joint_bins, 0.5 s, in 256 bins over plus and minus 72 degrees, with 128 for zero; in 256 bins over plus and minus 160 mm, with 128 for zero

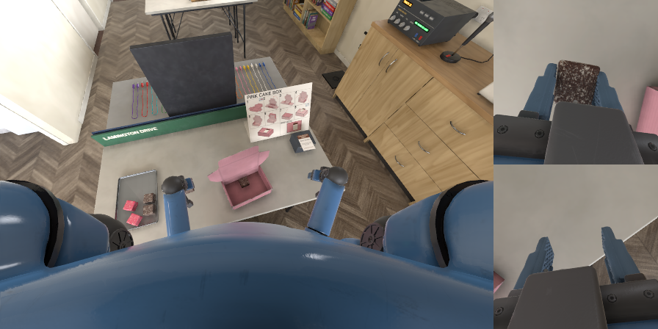R joints 25 -12 114 4 -81 -12, 416 -357 141, 36 -9 -93, -24 -97 0, 61. L joints 15 -20 119 -2 -78 5, 374 303 125, 32 13 -94, 35 -94 -1, 46. Torso joints 774. Base. Head 0 63. Camera 93 0 919, 45 0 -89, 0 -100 0

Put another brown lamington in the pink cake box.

128 128 128 128 128 128 166 70 119 134 103 125 194 123 128 128 128 128 128 128
